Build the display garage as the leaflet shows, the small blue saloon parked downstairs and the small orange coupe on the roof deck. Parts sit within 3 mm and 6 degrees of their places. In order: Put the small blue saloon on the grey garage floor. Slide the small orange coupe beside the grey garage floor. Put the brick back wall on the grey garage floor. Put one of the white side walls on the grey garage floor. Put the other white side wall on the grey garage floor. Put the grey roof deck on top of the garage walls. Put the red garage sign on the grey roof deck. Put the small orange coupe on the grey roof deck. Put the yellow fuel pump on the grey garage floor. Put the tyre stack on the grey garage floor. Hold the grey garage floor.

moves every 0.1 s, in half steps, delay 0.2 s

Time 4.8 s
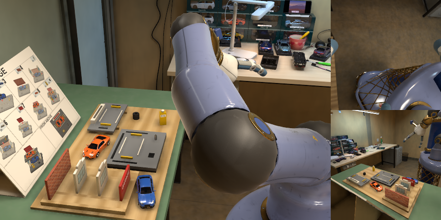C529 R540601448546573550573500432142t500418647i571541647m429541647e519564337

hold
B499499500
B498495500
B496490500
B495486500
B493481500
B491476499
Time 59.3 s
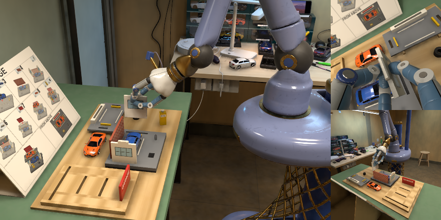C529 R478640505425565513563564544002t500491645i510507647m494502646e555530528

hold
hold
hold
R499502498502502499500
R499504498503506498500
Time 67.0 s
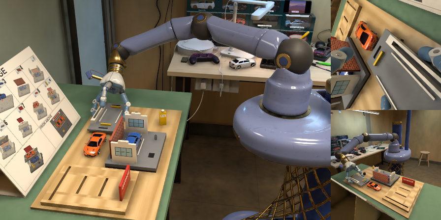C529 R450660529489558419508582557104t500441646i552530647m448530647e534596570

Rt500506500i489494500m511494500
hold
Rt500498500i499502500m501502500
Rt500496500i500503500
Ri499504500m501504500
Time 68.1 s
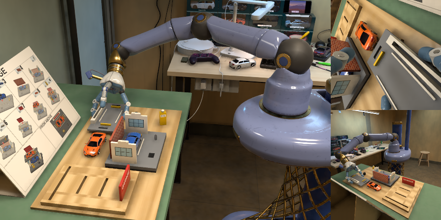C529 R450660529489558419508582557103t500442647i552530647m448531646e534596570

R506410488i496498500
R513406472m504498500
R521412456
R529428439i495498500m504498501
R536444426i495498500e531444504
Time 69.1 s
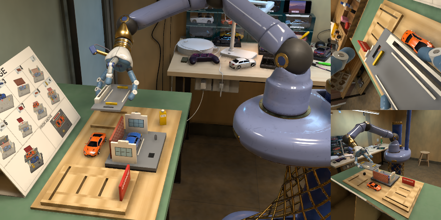C529 R461630506488558420508581558101t500442647i551529646m449529647e545568571

R540510415
R529522439
R517528466
R507522487m506499499
Ri493499500
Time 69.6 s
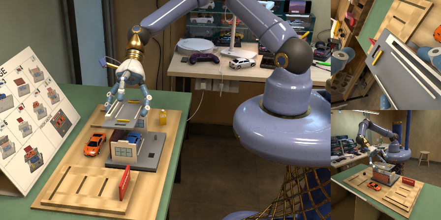C529 R472632485489558420508581558101t500442647i551529647m449529647e546563569

hold
hold
Rm507499500
Ri493499500
R500502500503498500500
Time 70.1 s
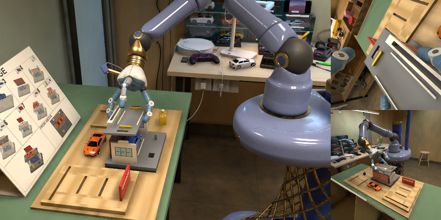C529 R473635483489558419508581557101t500442647i551529647m449529646e545564569

R500506500505500503500
R502508499508500504500m508499501
R502510499508500504500
R502512499507500502500i492499500
R502512499504500502500
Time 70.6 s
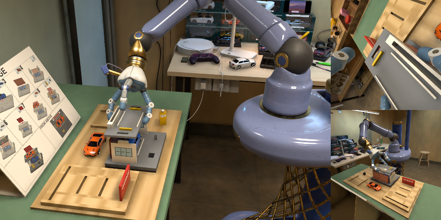C529 R473636483488561422506579561101t500442647i551529647m449529646e545563568

R502508499
hold
Rm509498501
hold
hold
R498506501i492498500m509498500
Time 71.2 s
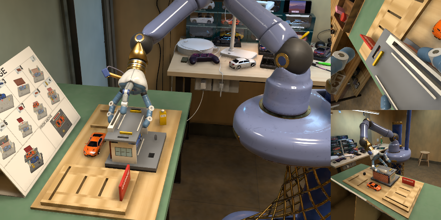C529 R473639483487563423505578563101t500442647i551529647m449529647e545562567

R500512500
R500516500
R500514500m509498500
R500508500
R500502500i491498499m510498499
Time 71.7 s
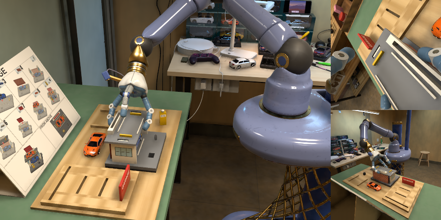C529 R473641483487563423505578563101t500442647i551529647m449529647e544564567

R500500500
hold
Rt500497500i493499500m507500500
Rt500493500i498502501m502502501
Rm501503501
Ri499502502m501503501
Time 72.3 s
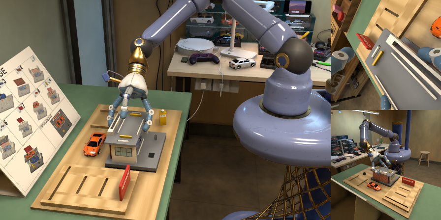C529 R473642483487563423505578563102t500441647i551529646m449529646e543564567

Ri500502501m500503501
Rm500502501
Ri501501500m499501500
Ri502501500m498500500
R500496500i503501500m497500500
R501482504i503500499m497499499
R502466509
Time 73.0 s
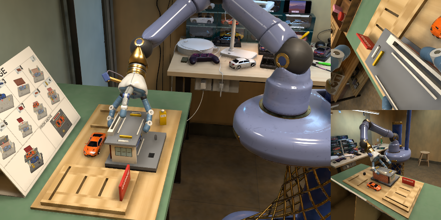C529 R473642483487563423505578563111t500435647i553533647m447533647e544564567

R503458510
R502460509
R501474504e510492503
hold
hold
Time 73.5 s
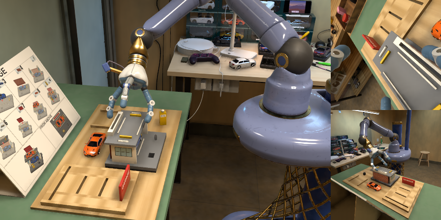C529 R473634485487563423505578563113t500435647i556533646m444532647e547559567

hold
R499484493t500504500i497498500m503498500
R499470483502496503500t500510500i493495500m507496500
R501478466508492507500t500512500i489493500m511494500
R503498452509490508500i489494500m511494500
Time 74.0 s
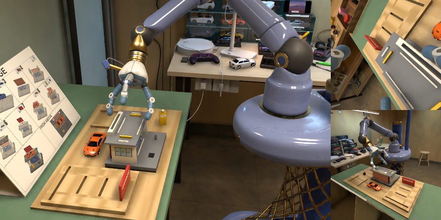C529 R473632484487563423505578563113t500436647i556532646m444532647e548559567

R502508450509490508500t500505500i489494500m511494500
R501510456508490507500t500503500i489494500m510494500
R502510460508490507500t500504500i490494500m510494500
R502510460506490508500t500506500i490494500m510494500
R502510460506492508500t500510500i490494500m510494500
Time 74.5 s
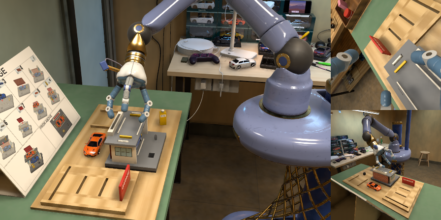C529 R474631474489567427495573568081t500448647i540523646m459524647e544555559

R502510460508492507500t500512500i490494500m510494500
R504510459509492508500t500512500i490494500m510494500
R502510460509490508500t500513500i490494500m510494500e483498472
R502510460508490507500t500513500i496498500m504497500
R502510460508492507500t500512500i496498500m504498500
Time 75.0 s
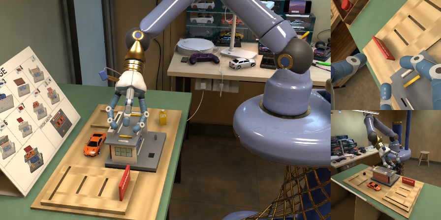C529 R475634463491571431484568572049t500462647i526515647m474515647e539553551

R504510459506492508500t500507497i490494496m510494496
R504510459506490508500t500502500i498499500m502499500
R502512460508490507500t500505498i495497498m505497498
R501510459509492508500t500512496i490494495m510494495
R502510460509492508500t500499500i501501500m499501500
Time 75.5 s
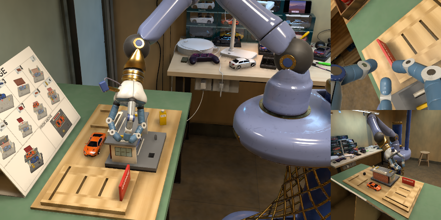C529 R475637453492575434474562574023t500477645i515509645m484509645e534553543

R502512460508492507500t500497502i505503502m495503502
R502518463506492508500t500494503m492505504
R503522468505492506500
R503526478504494505500i502501501
R500528484502498503500
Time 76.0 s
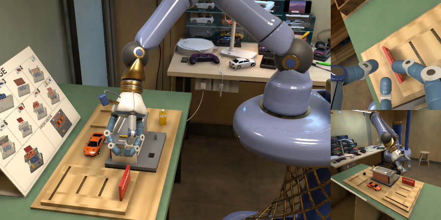C529 R476641443492579439464555576025t500478646i517510645m483510646e530552533

R499518493
hold
R501500502
hold
R500502500
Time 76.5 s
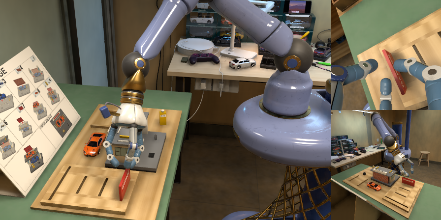C529 R476646439492580441461552576028t500478647i519511646m481511647e528554529

R500518500
R502534499502498499500
R502542499
R500540500
R501538502
R501532502
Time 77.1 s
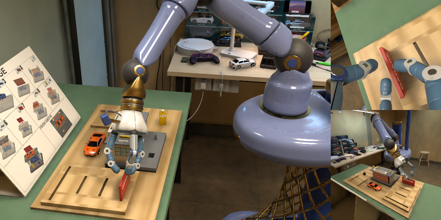C529 R476652439493580441460552576028t500478647i519511646m481511647e526557528

R500520500
hold
R500500500
hold
Rt500503500i498499500m502499500
